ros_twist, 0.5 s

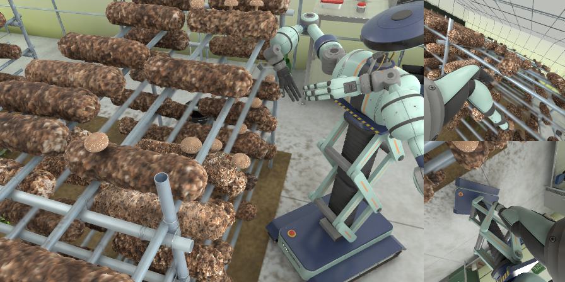R 216 -294 1060, 10 92 -38, -56 -27 -78, 14, tips 55 103 75, 23 127 113, 4 138 116, -15 130 111. L 368 40 1350, 10 -85 -51, -99 -6 -10, 96, tips 15 12 123, 21 -106 124, 4 -106 125, -13 -107 122. Camera 1104 816 2036, -28 -69 -67, -90 43 -6

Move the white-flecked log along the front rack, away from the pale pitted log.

right_twist: {linear: {x: 0.000, y: 0.000, z: 0.000}, angular: {x: 0.00, y: 0.00, z: 0.00}}
right_gripper: {position: 0.000}
right_thumb: {thumb_x: 0.000, thumb_y: 0.000, thumb_z: 0.000}
right_index: {index_x: -0.001, index_y: -0.034, index_z: 0.018}
right_middle: {middle_x: 0.001, middle_y: -0.036, middle_z: 0.014}
right_ring: {ring_x: 0.003, ring_y: -0.038, ring_z: 0.016}
left_twist: {linear: {x: 0.000, y: 0.000, z: 0.000}, angular: {x: 0.00, y: 0.00, z: 0.00}}
left_gripper: {position: 0.096}
left_thumb: {thumb_x: 0.000, thumb_y: 0.000, thumb_z: 0.000}
left_index: {index_x: 0.000, index_y: 0.000, index_z: 0.000}
left_middle: {middle_x: 0.000, middle_y: 0.000, middle_z: 0.000}
left_ring: {ring_x: 0.000, ring_y: 0.000, ring_z: 0.000}
